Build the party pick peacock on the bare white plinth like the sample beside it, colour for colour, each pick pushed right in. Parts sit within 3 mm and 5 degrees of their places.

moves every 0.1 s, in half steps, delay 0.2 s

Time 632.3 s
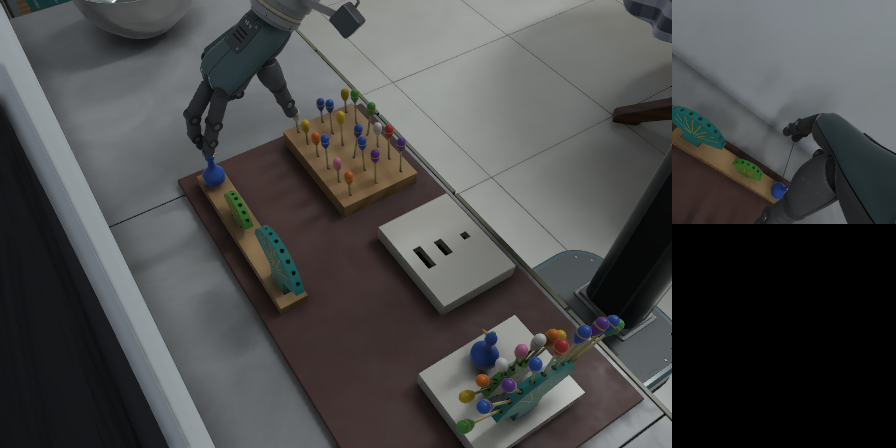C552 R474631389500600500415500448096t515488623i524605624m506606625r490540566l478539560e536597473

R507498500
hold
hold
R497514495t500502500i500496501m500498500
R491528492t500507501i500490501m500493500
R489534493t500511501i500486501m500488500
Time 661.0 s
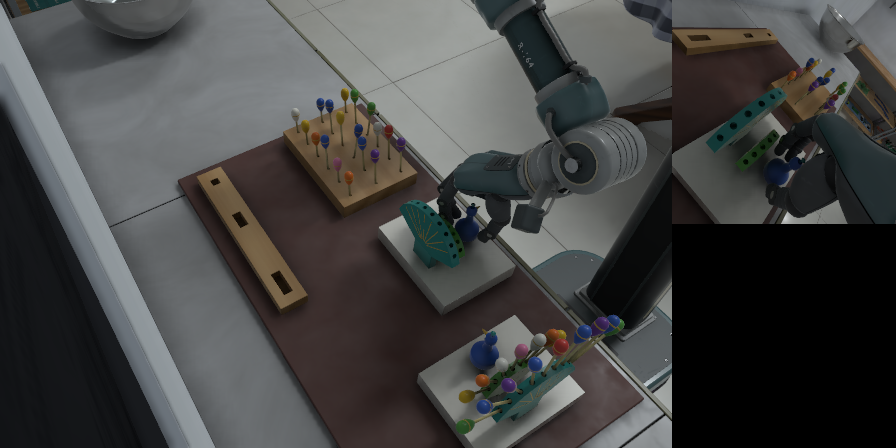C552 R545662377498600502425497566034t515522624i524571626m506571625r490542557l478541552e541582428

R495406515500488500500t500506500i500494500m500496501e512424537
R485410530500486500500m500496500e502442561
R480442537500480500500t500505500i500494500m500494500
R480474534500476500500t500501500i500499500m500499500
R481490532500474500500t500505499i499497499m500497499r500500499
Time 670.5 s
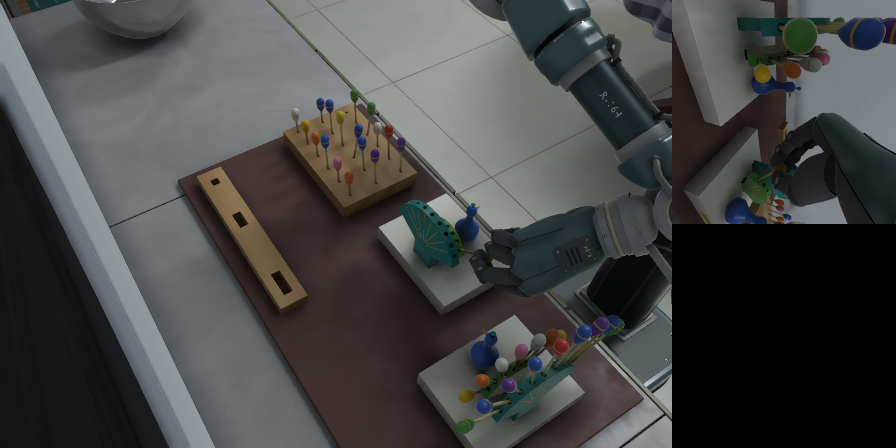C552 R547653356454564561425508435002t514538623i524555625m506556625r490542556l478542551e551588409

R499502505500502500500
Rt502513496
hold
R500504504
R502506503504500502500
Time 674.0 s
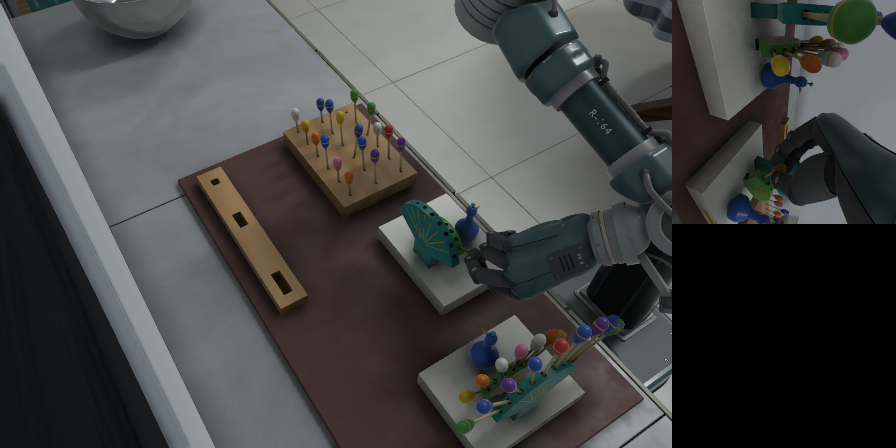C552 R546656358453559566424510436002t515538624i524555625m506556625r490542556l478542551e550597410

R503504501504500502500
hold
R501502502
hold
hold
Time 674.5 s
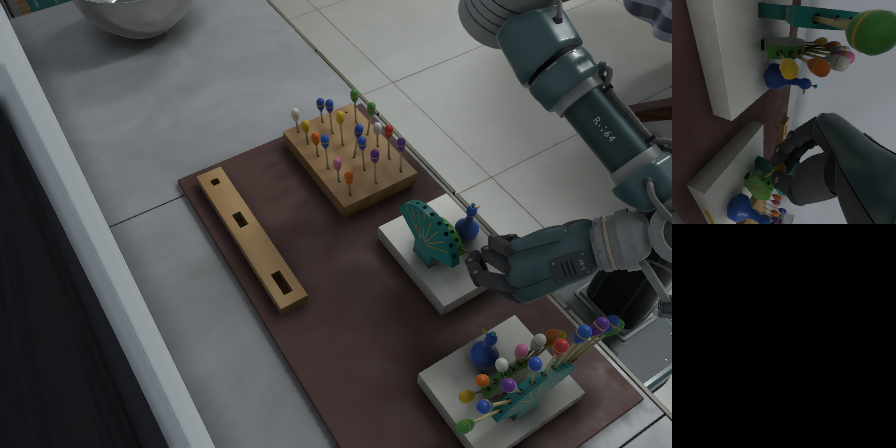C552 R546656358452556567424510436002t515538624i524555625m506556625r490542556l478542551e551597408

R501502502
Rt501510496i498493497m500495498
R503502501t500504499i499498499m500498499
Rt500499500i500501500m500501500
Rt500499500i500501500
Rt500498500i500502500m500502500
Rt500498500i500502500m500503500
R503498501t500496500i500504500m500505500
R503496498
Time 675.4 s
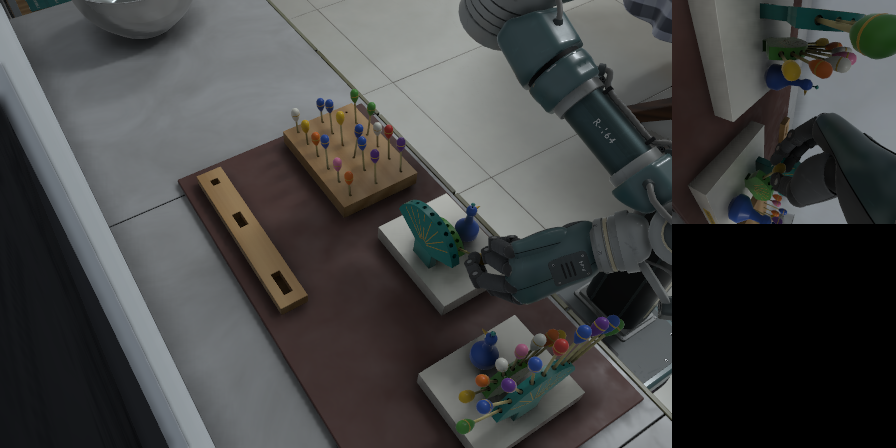C552 R546657358452556567424510436006t515536624i525557625m506557625r490542556l478542551e551597408

R507494492t500498500i500503500m500502500r500499502l500499501e502520499
R512488484r500497503l501497503e507516492
R513482483t501499500i499501500r500498506l501498505e509494488
R501466495497502499500i499501500m500501500r500499504e499474498
R485456511492504498500r500500503l500500502
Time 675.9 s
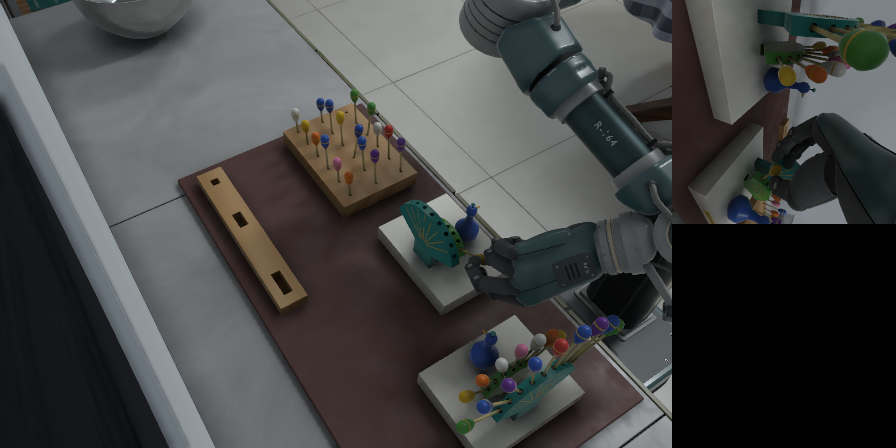C552 R547655356452556567424510436014t514532624i525561625m506562625r490541558l478540552e552600407

R475458521485510497500r500500502l500500503e479450532
R475468526479514496500r500500502e482442533
R477470525478516494500r500500502e481454539
R475470526475516493500r500500502l500500502e478458547
R467462535473518493500r500500502e478444559
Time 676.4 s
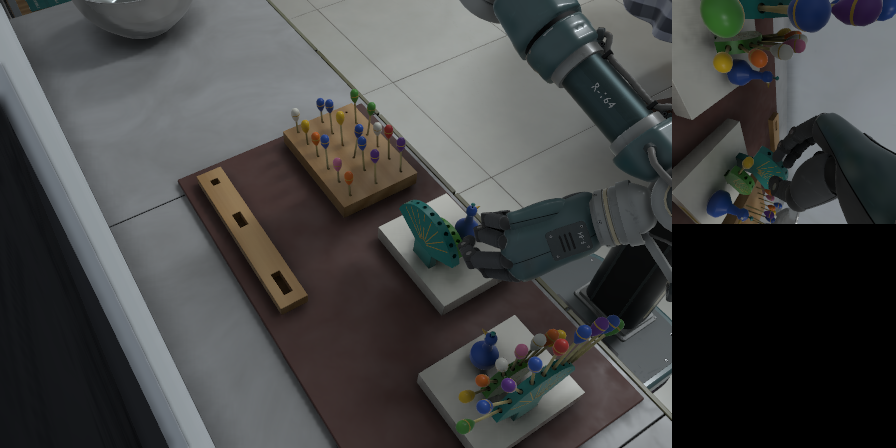C552 R543646358457564564420506441016t515531624i524562625m506563625r490540563l478539557e549589412

R457456545470520492500r500500502e478434575
R452460553470522492500l501500501e482436582
R452468553470522492500e481460584
R451480551470522492500e479486588
R451494551470520492500e478504591
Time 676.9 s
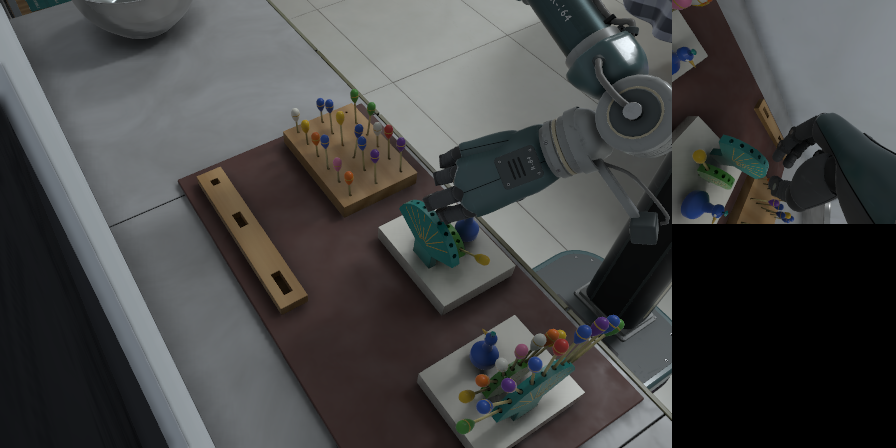C552 R534637368473582551411499455016t515531624i524562625m506563625r490540566l478539559e543574429

R452508553470520492500
R454518552470520492500
R462522542475516493500
R474522531481512495500
R479520524485512497500
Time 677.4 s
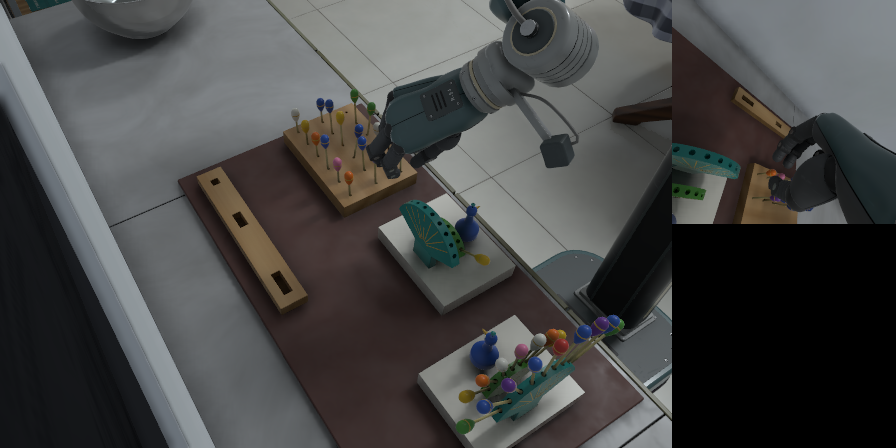C552 R521638381489595529403497475016t515531624i524562625m506563625r490540566l479539560e537575453

R477520525485512497500
R476520527482512497500
R477524529478514494500
R477524529478516494500
R476524527478514494500
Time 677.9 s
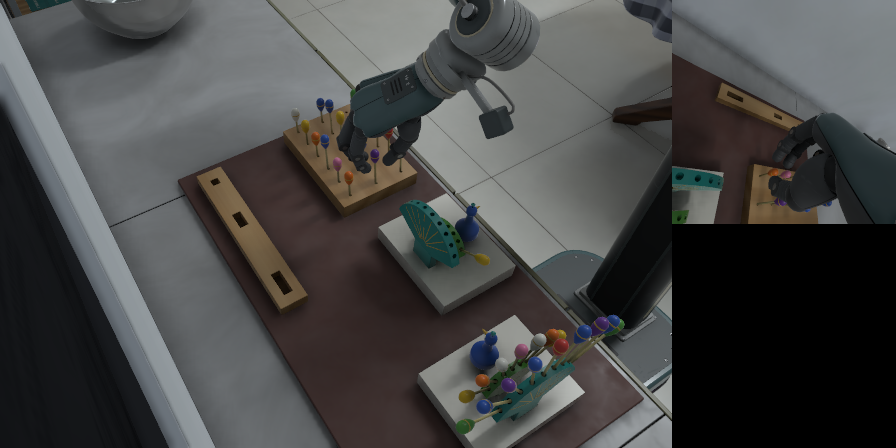C552 R513644388496599513401498487016t515531624i524562625m506563625r490540566l479539560e536581467

R478528526486508496500
R479532524495504499500
R487522514
hold
hold
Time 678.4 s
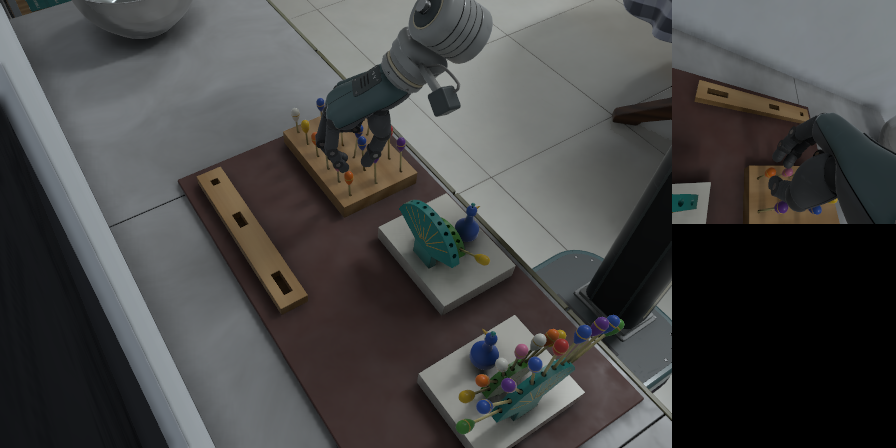C552 R507652395502600499400501497016t515531624i524562625m506563625r490540566l479539560e537588478

hold
R503506501500502500500
R501516502498502501500
R502522499498502501500
R503522498t500501500i500498500m500498500
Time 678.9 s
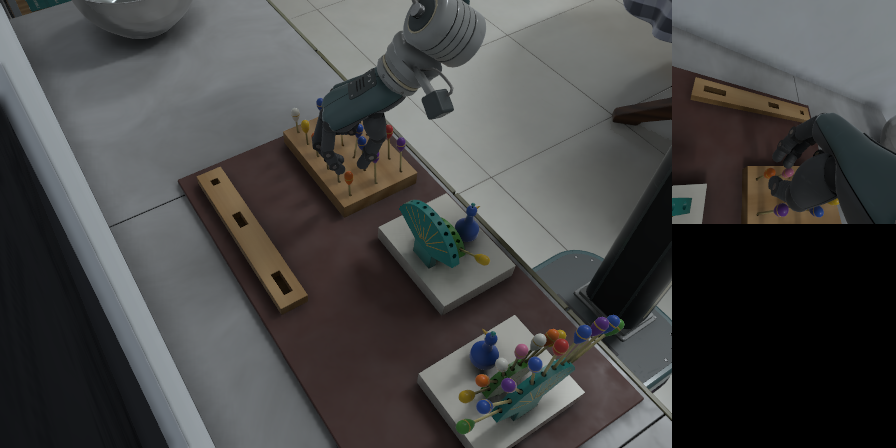C552 R506653396502600499400502498016t515531624i524562625m506563625r490540566l479539560e537589478

R503518498t500504500i500496500m500496500
R503510501i500496500
R504504500i500496500m500496500
Rt500503500i500496500m500496500
Rt500503500i500495500m500496500
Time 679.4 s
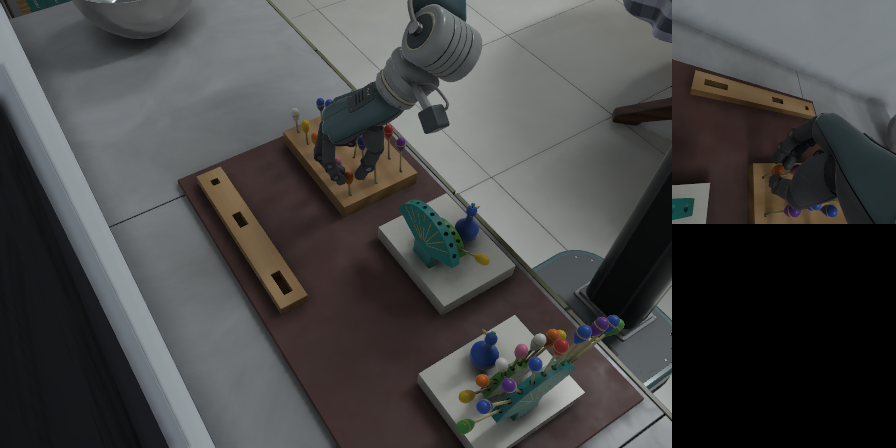C552 R506658396501600498400501498010t515534624i524559625m506560625r490540566l479539560e537592478

R502500499t500499500i500495500m500498500
Rt500503499i500499499
R503498501t501510497i499497498m500497498r500500498l500500498
R503492501t501516495i498496498m500495497r500500497l500500497
R502482499t501512496i499496498l501500497
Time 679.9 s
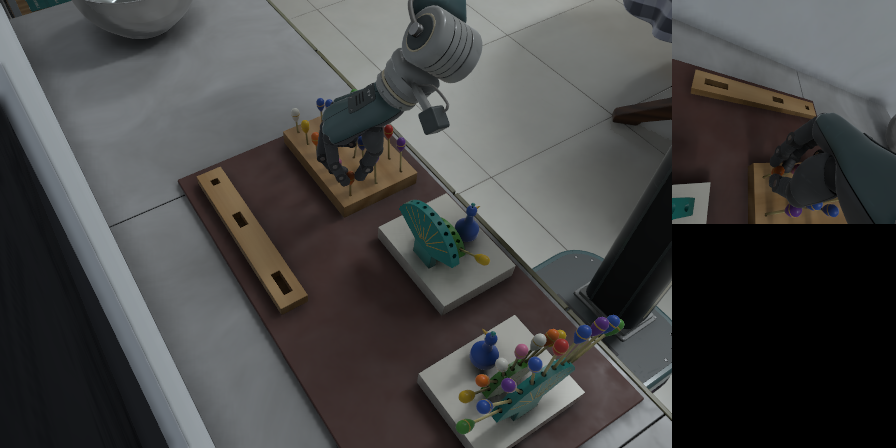C552 R506659396501600498400501498006t515534624i524554626m506556625r490540566l479539560e537592478

R502472499r500500497l501500497
R505464497i499494498r500500497
R529456486506494503500l500500498
R554454474515488505500r500500497l500500498e496470468
R558464469518486508500e495468455
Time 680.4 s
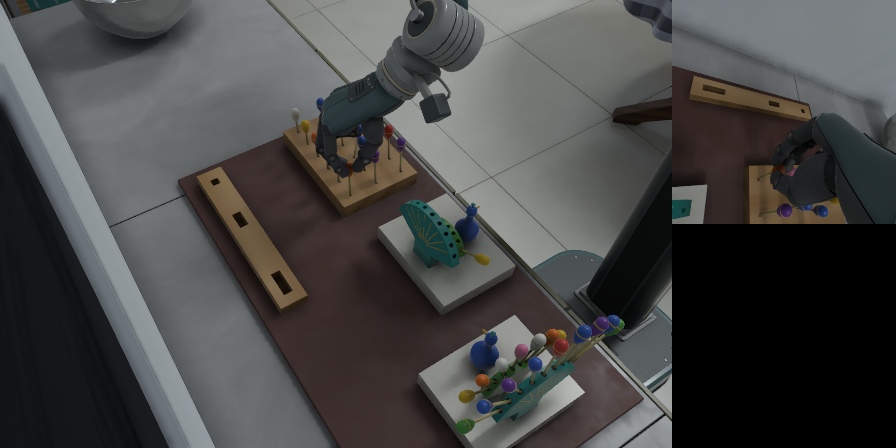C552 R506653396501600498400501498004t516537624i524555625m506557625r490540562l479539556e537590479

R551478473518488508500m500494498r500501497l500501498
R545484479517488506500
R544482477517486506500
R558482465521482509500r499501498l500501498
R573482451524480509500e502472416
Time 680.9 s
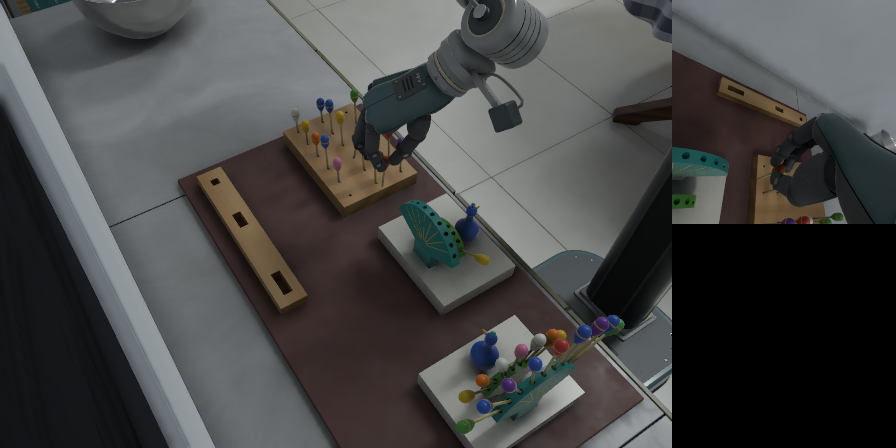C552 R519645390494599512401496487004t516537624i524555625m506557625r491540558l479540553e536583468

R575484441527478510500e508472401
R569490435528478512500t501512496m499493497r500502499l500501499e515478393
R562498428527480510500t501513496i498494498e522484389
R556502424527480510500e535470388
R542504437522480510500e539470406
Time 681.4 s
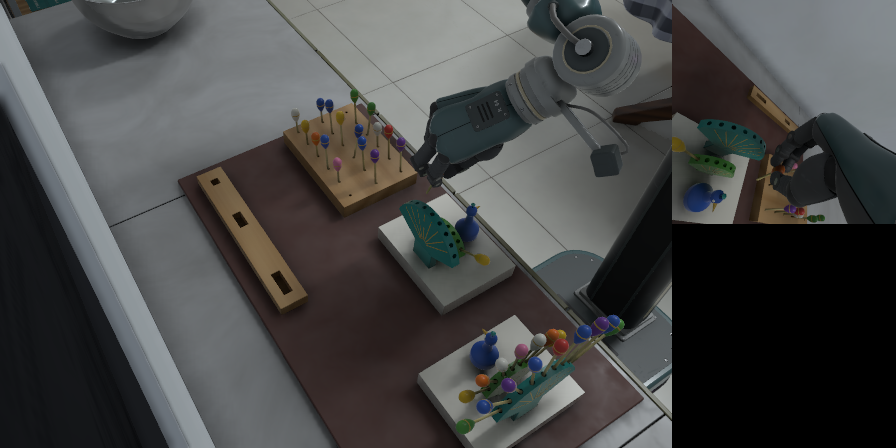C552 R535641378481593532406492467004t516537624i524555625m506556625r490542556l478541551e538577445

R531506453519482510500m500493496e532486431
R524508461518486508500e524502445
R523512464516486507500e525506447
R517520469512490505500
R511524480
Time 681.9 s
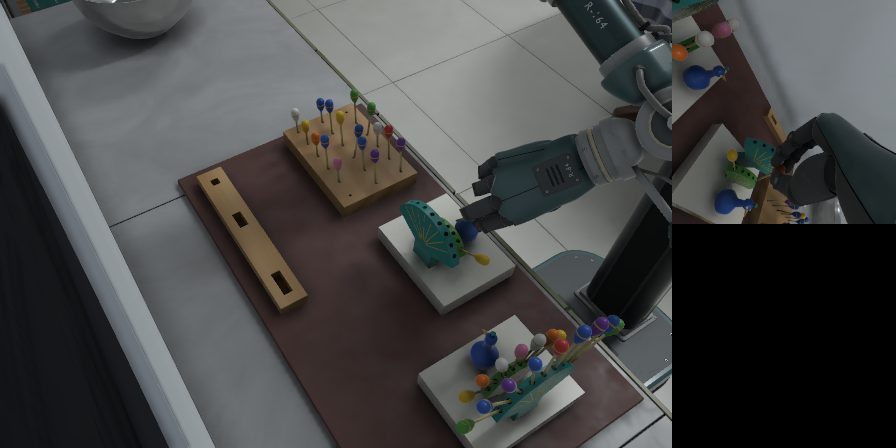C552 R544642363466582546414492450003t516537624i523555625m506556625r490543556l478542551e547572421

R506516490
R503506498
hold
hold
R498502501499500498500t501514495i499493497
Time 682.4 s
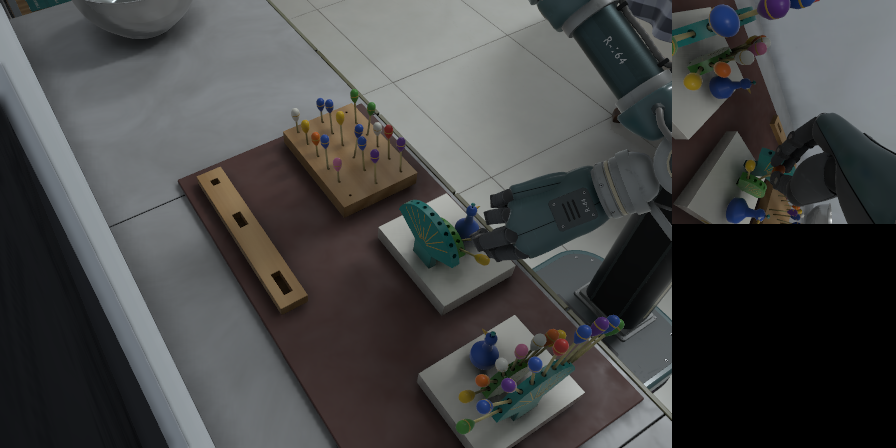C552 R547646358462579548416493446004t516537624i523555625m506556625r490543556l478542551e550575415

R495506503498502497500m500492497
R496506505t501515494
R499504503m499492496
R501504502
hold
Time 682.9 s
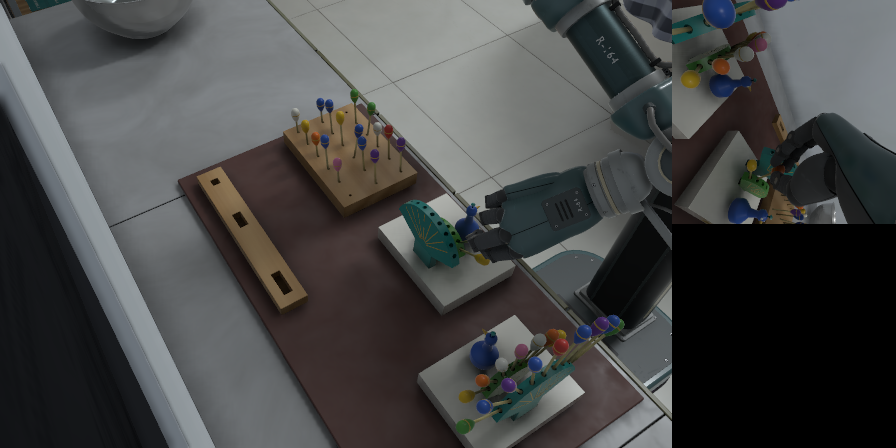C552 R546647359464580548416494447003t516537624i524554625m507556625r490543556l478542551e549575416

R502504503
R502504503
R502504503
R501502502
R499504503
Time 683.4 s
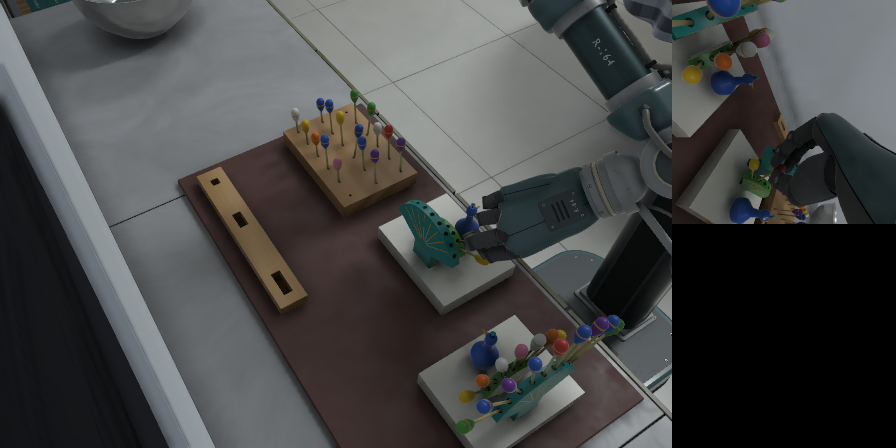C552 R545648360464580548416494447002t516538623i524554625m505556625r490543556l478542551e549576416

Rt500513496m500491496
R500504504
hold
R500504504
hold
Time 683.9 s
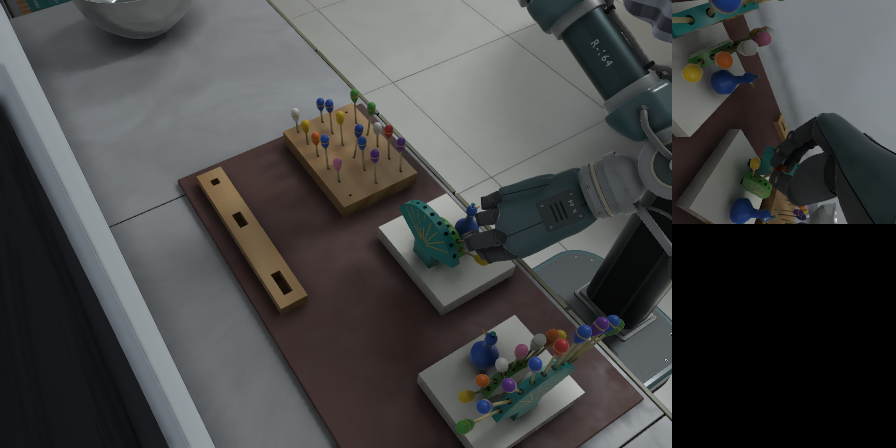C552 R545649360464580548416494447002t516538624i524554625m505556625r490543556l478542551e549576417

R500506504
hold
hold
hold
R497502506498500497500
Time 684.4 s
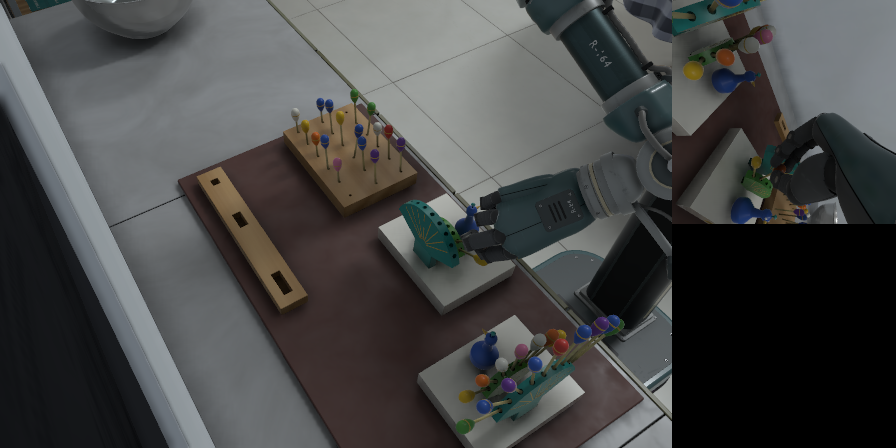C552 R545649360464580548416494447002t516538624i524554625m505556625r490543556l478542551e548577417

R495502507496502493500
hold
R499504505
R500506504
R500506504501500502500
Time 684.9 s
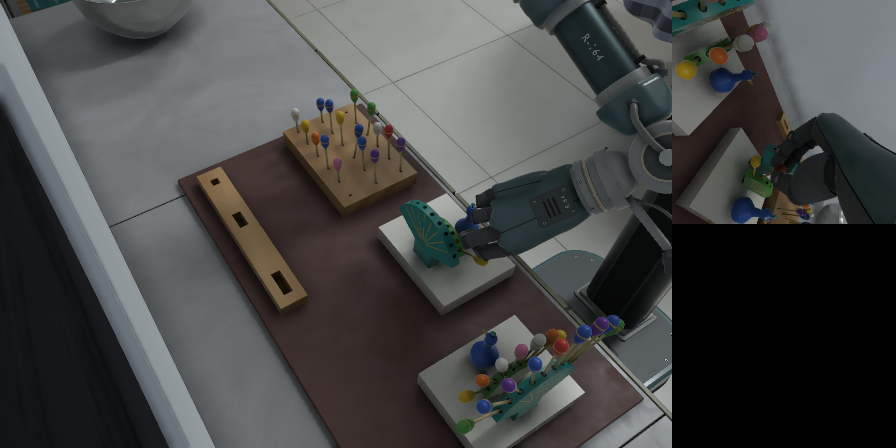C552 R544649361467582547415496447002t516538624i524554625m505556625r490543556l478542551e547577419

R500506504
hold
R500506504
R499506503503500501500
hold
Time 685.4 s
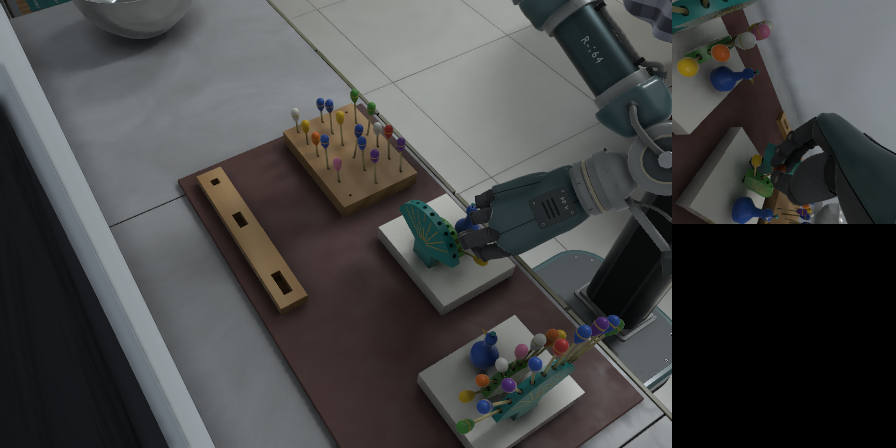C552 R544650361466582547415495447002t516538624i524554625m505556625r490543556l478542551e547577419

hold
R502504503
R500506504
R500506504503500501500
hold
R502506503
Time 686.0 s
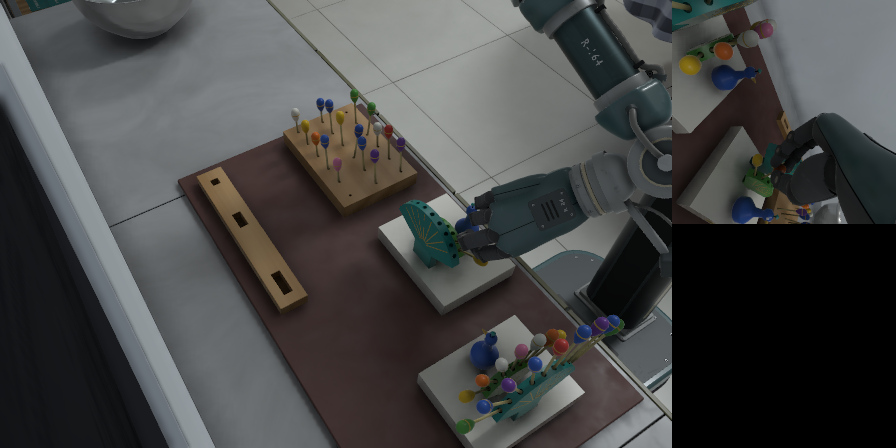C552 R544650361466581548415496447002t516538624i524554625m505556625r490543556l478542551e547577418

hold
hold
R500504504
R500506504
Rt499513495
hold
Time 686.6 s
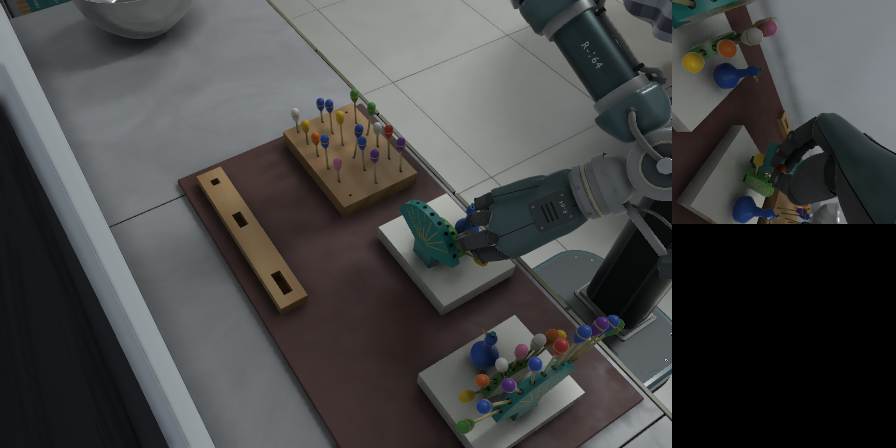C552 R544651361465580549415496447002t516538624i524554625m505556625r490543556l478542551e548578418

R499506505
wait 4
Rt499510497i499496499m500493497
R500504504t500503499i500499500m500497499
R500502504t500499500i500501500m500501500
Rt500499500i500502500
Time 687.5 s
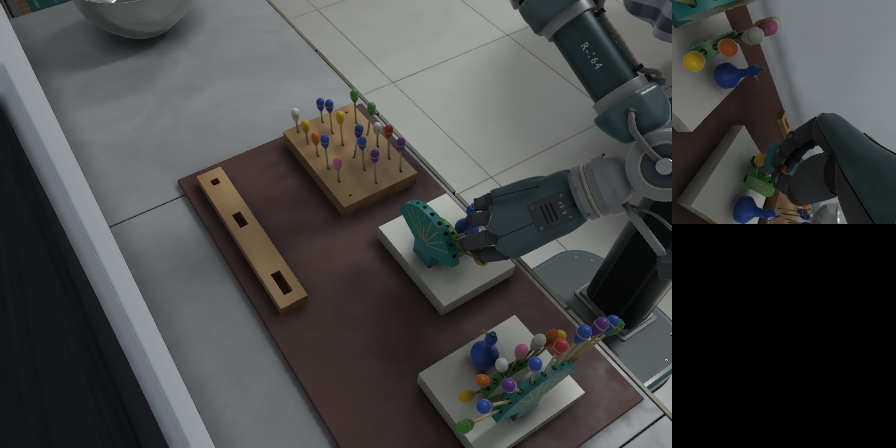C552 R544651361465580548415496447002t515538624i524554625m505556625r490543556l478542551e547578418

R501502502t500499500i500502500m500502500
Rt500498500i500503500m500502500
Rt500497500i500503500m500503500
R503494498m500503500
R504490495i500503500m500502500r500498502l500499502
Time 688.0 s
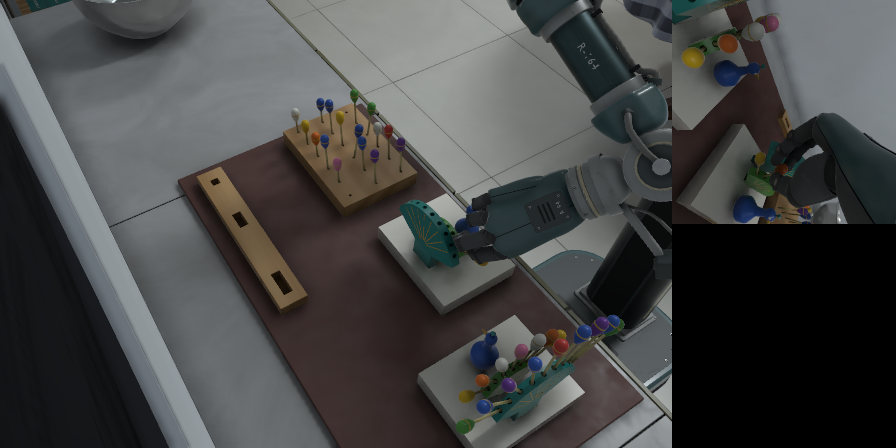C552 R544652362466580549415496447007t515536624i524556625m505559625r490543556l478542551e547578418

R508482491t500498500i500503500m501501500r500499504l500499503
R508474491i500503500r500497505l501498506
R489466513496500498500r500499506l500499504e493476527
R464462541490500494500e475470569
R444464567482500489500r500500504l500500502e463476609
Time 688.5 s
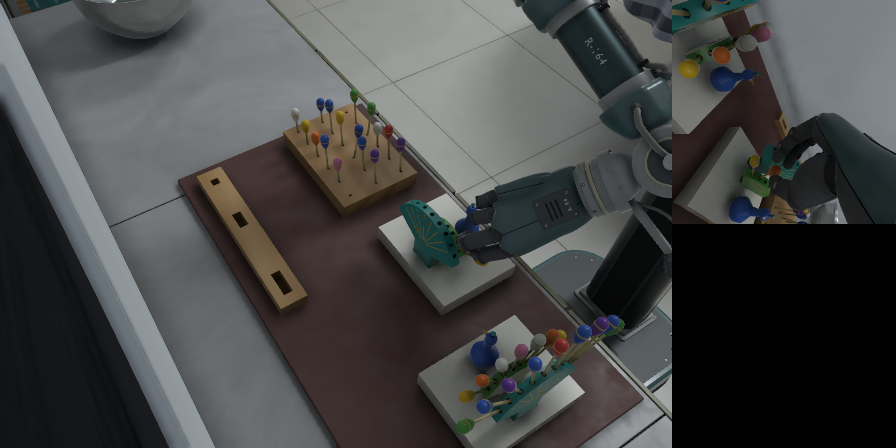C552 R545648360466580549415496447014t515532624i524561625m506562625r490541559l478541554e548576417

R435470581480500486500e460488636
R433474584480500486500r500500502e469494644
R434476582481500488500l500500502
R435482581482500489500r500500501
R435486581482502489500
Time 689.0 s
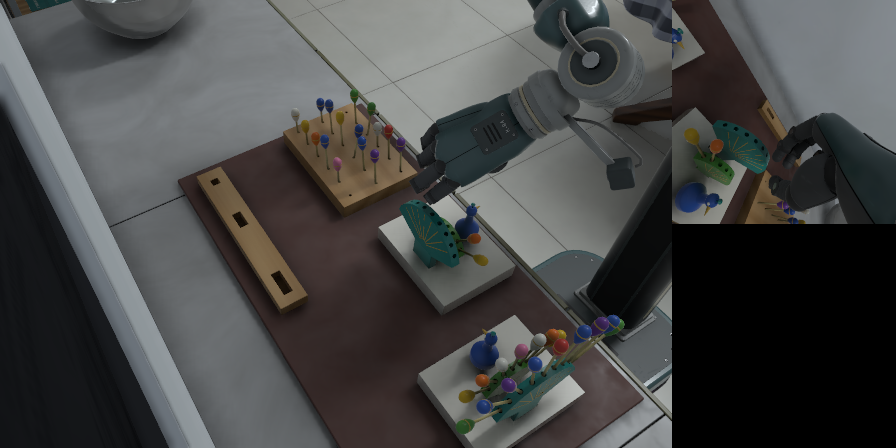C552 R530640377474590536415497448015t515532624i524562625m506562625r490540565l478540558e539571447

R435496583484502488500l501499501e513524631
R435506583484500488500e521528622
R434516582482500489500e527536611
R434524582482500489500e532542604
R435530581483500487500e533540587
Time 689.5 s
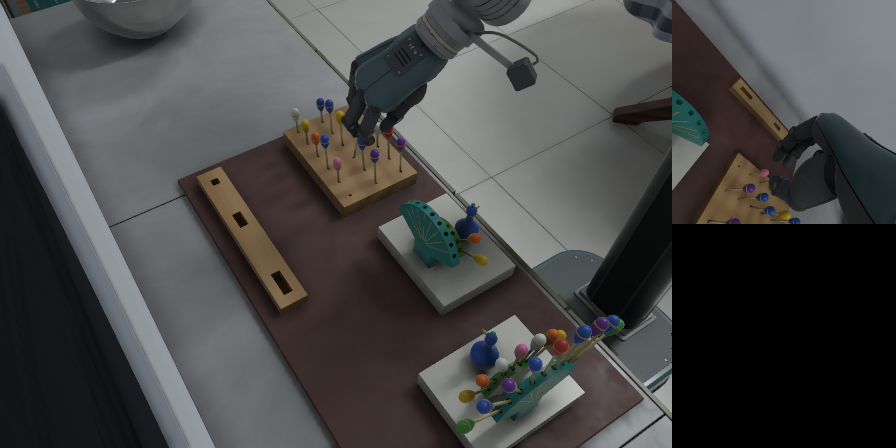C552 R512638398486597521414498448015t515532624i524562625m506562625r490540566l479539560e540576482

R437530580483500487500
R437532580479500487500
R439534579478500485500
R449534564485500490500
R465530543
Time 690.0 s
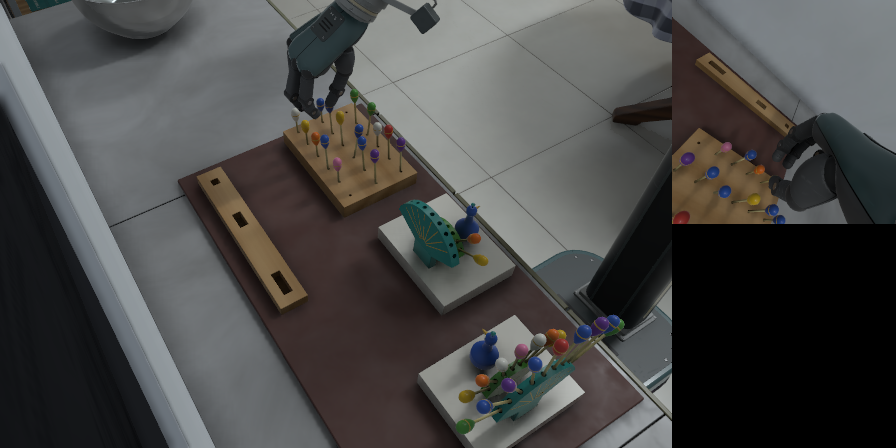C552 R495646419498600503414500448015t515532624i524562625m506562625r490540566l479539560e549587505

R486518520
R499504505
hold
hold
R504508500497500499500
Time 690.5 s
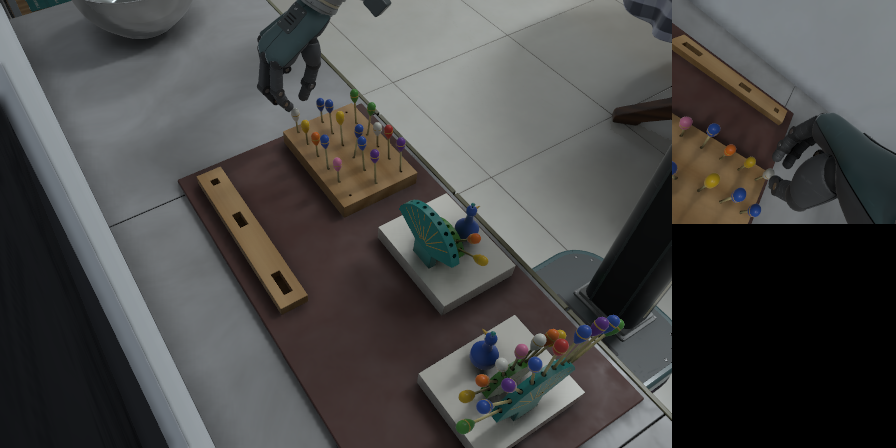C552 R486653429503600496414500448015t515532624i524562625m506562625r490540566l479539560e552591510

R504516500495500499500
R504522500
R503520498t500501500i500499500m500498500e499496498
R503518498t500504500i500497500m500496500e498496497
R503510498m500496500
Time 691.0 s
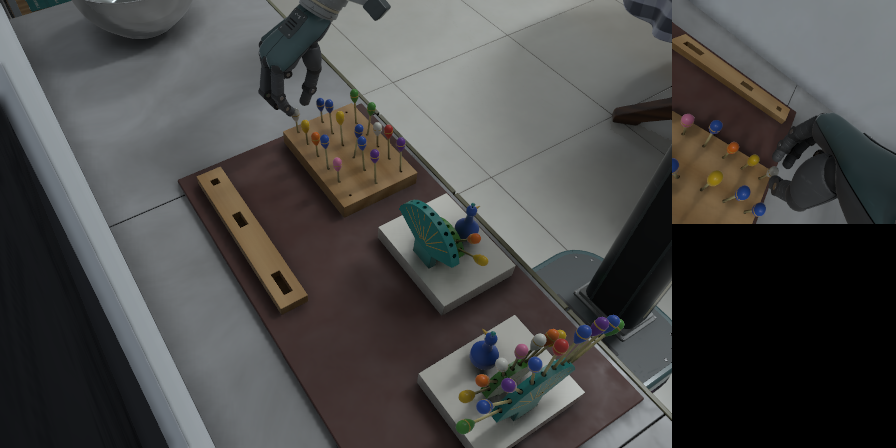C552 R486656429503600494414500449015t515532624i524562625m506562625r490540566l479539560e552592511

Ri500496500m500495500
Rt500503500i500496500m500495500
Rt500503500m500495500
Rt500499500i500496500m500501500
Rt500504499i499499500m500498499
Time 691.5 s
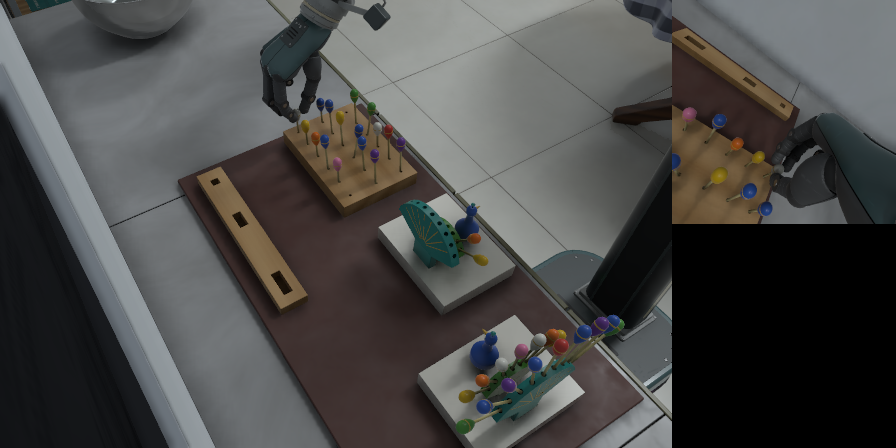C552 R486659429503600494414500449007t515535624i524558625m506556625r490540566l479539560e552591510

Rt501511496i498497498m500496497r500500498l500501498
R502492499t501516495i498495498m500493497r500500497l501500497
R502482499t501512496i499495498m500495497
R502472499m499495498r500500497l501500497
R502460499i499494498m499494498r500500497
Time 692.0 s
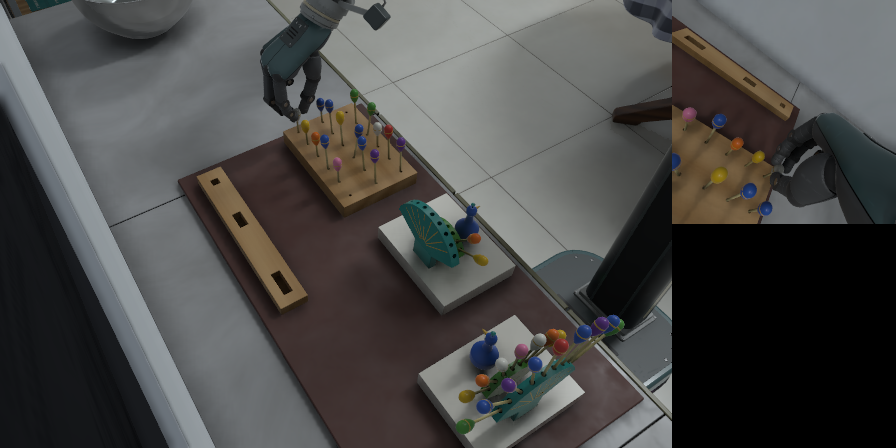C552 R486658429503600494414500449004t515537624i523557625m506555625r490540564l479539558e552591510

R506436494501502502500l500500498
R512414484504502502500i498493498r500500497l500500498
R529412463506504506500l500500498
R548428443508506507500t500511496r500501497l500501498
R562454428509506508500t500512496i499492497m500495497l500501498e478464462
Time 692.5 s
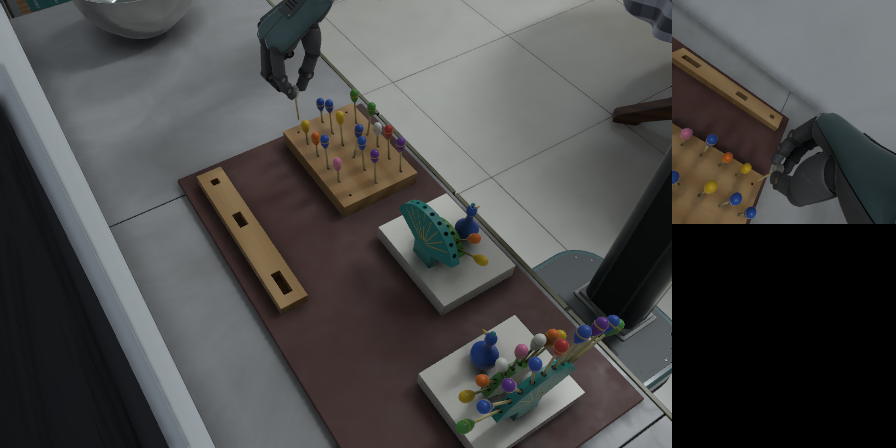C552 R487644428502600495414499449003t516537624i524557625m506554625r490540560l479539555e552589511

R569474419510506510500t500514495m500494497e472466451
R574486416510506510500t500515495i499491497r499501498e468470440
R574492416509506508500i498492497l500501499e468470431
R574496416509504508500e468470419
R577502417509504508500i497490496m500493497r500502499e470470407
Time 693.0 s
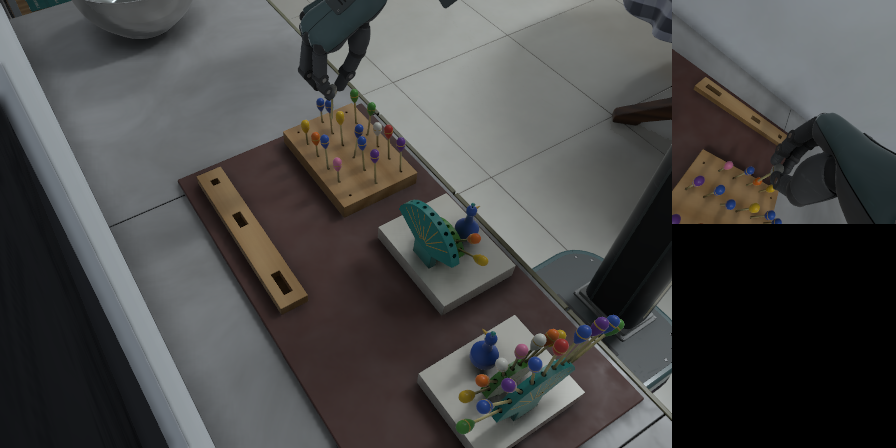C552 R502633409494600504411496454003t515537624i524556625m506554625r490541557l479540552e546580499

R576508415508506507500e473472396
R574512416508506507500e478478388
R575516418509506508500e484484380
R575520418509506508500e492488373
R573522419510506510500e503492365
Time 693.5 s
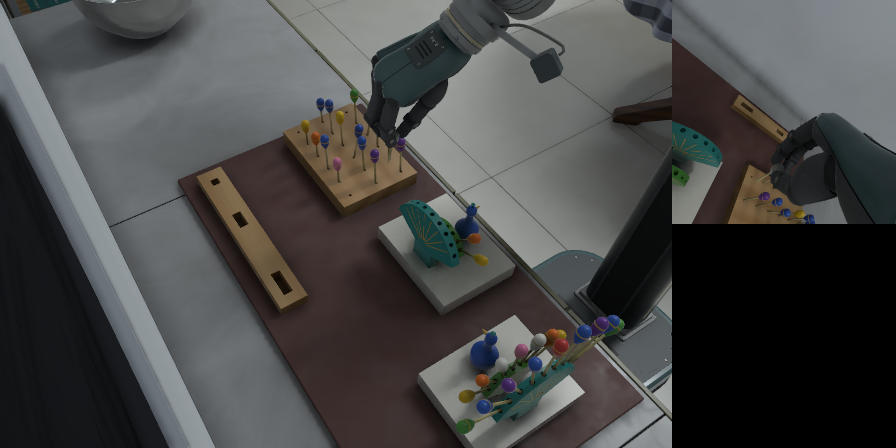C552 R522634388487598513409493458002t515538624i524557626m506553625r490543556l478541551e539572472

R570522421513506511500e513498366
R558524437508504507500e516508394
R544522456
R523514480500500500500
R508504493
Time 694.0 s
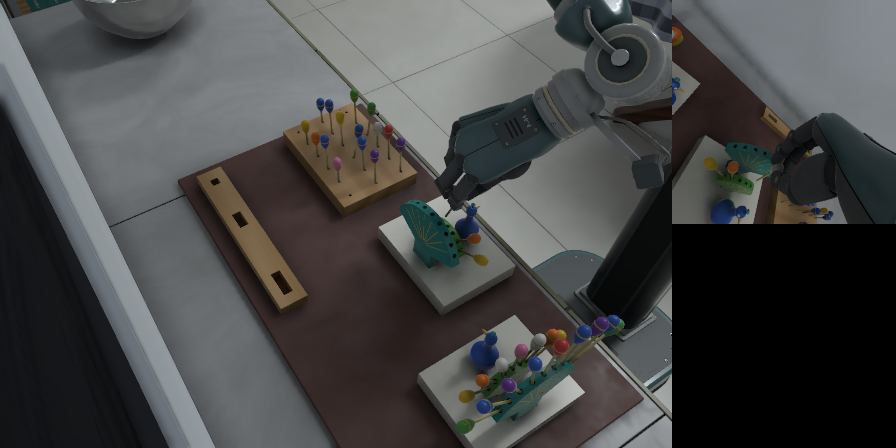C552 R539640368479595524408489462002t515538624i524557626m506553625r490543556l478541551e541570438

hold
hold
R503504501500498504500
R502508503500498507500
R502508503499498505500
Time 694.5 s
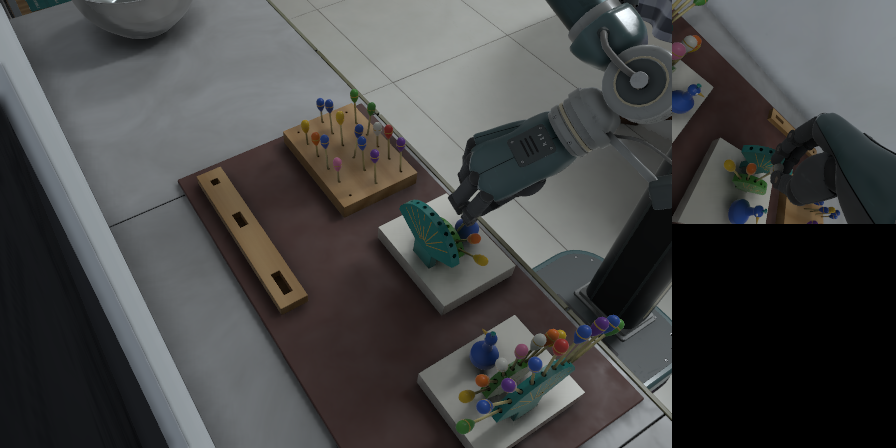C552 R542642365479595524408489462002t515538624i524557626m506553625r490543556l478541551e542572434

R501506502499500503500i498489496m499495498
R503504501
R503504501
R503504501
R501504502
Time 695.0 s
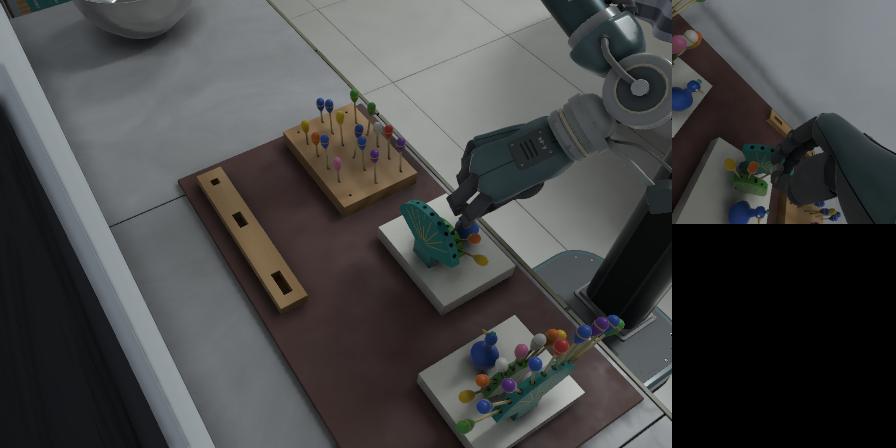C552 R541643366475594523409486462002t515538624i524557625m506553625r490543556l478541551e542573434

R501504502
R501506502
hold
R501508502
hold
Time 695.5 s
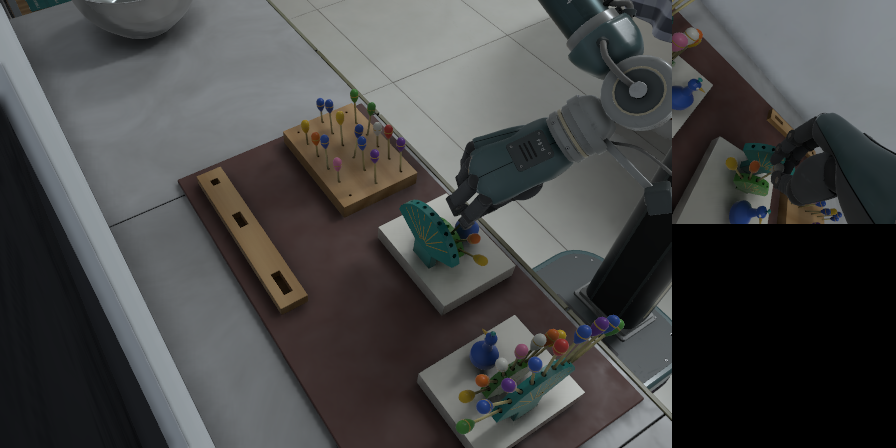C552 R541644366475594523409485461001t515538624i525557625m506552625r490543556l478541551e542573434

R501508502
hold
R502508503
hold
R500508504
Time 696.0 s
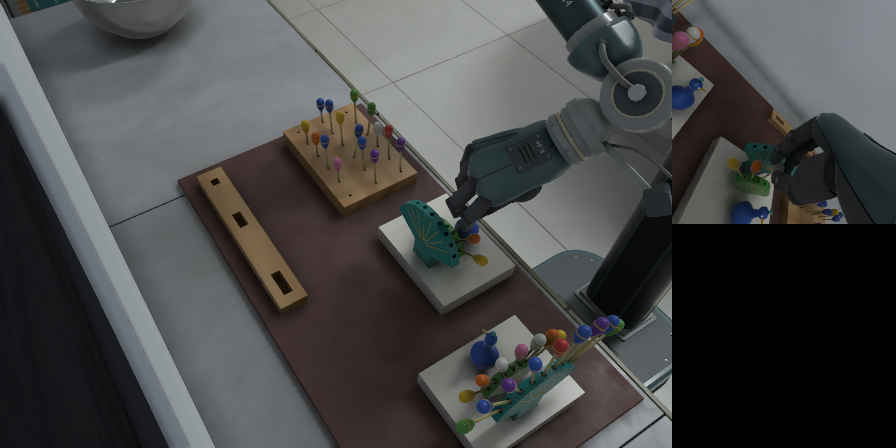C552 R541645366475594523409485461001t515538624i525557625m505552625r490543556l478541551e541574434

hold
Rt502514495i497489495
hold
hold
R502504503500500500500
